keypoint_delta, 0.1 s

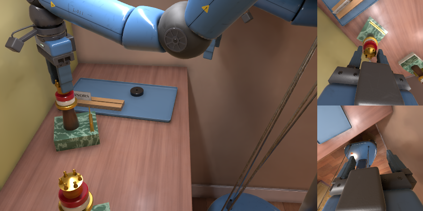R 181 415 901, -8 100 3, 38 0 93, 94. L -239 382 626, 0 100 0, 64 0 -76, 45. Camera 561, 0 58 81, 100 -1 0

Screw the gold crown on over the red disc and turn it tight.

R500500500 L500499500518501524482501476
